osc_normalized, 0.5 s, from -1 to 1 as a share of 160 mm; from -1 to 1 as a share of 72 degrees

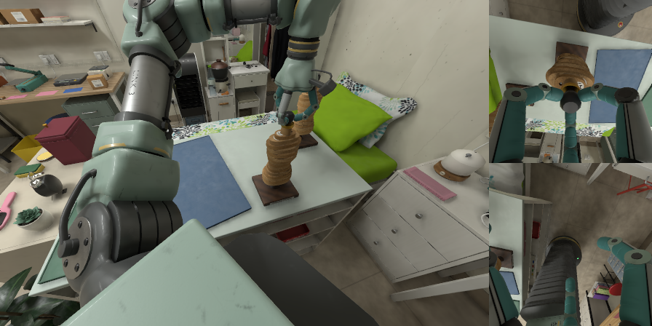R 572 -259 349, 0 0 -100, -70 -71 0, 131, tips 0 -112 126, 47 27 146, -47 27 146. L 458 240 309, 0 0 -100, -99 -16 0, 24, tips 0 21 131, 18 -10 132, -17 -10 132. Base. Head 43 45. Camera 87 56 543, 51 48 -71, 68 -73 0

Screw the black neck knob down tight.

[0.000, 0.000, 0.000, 0.000, 0.000, 0.000, -0.84, 0.000, 0.000, 0.000, 0.000, 0.000, 0.000, 0.000, 0.000, 0.000, 0.000, 0.000, 0.003, 0.000, 0.000, 0.000, 0.52, 0.000, 0.041, 0.007, 0.051, -0.036, 0.010, -0.058, -0.031, 0.010, 0.000, 0.000, 0.000, 0.000, 0.000]
